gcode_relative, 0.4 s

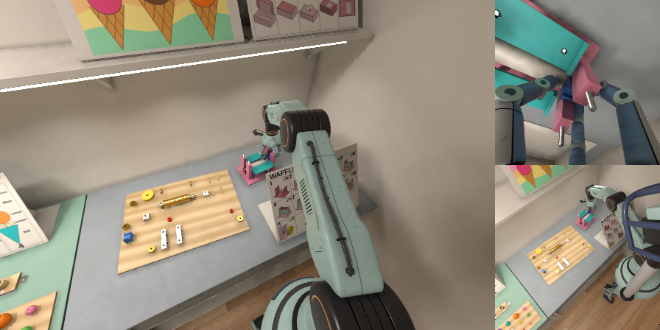R 642 -223 86, 2 -9 -100, 10 -99 9, 36, tips 0 -39 146, 16 10 147, -16 10 147. Base. Camera 41 177 754, 63 -28 -72, -40 -91 0

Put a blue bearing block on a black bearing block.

G91 G1 X0.2 Y-0.5 Z49.4 A0.0 B0.0 C0.0 S34.8
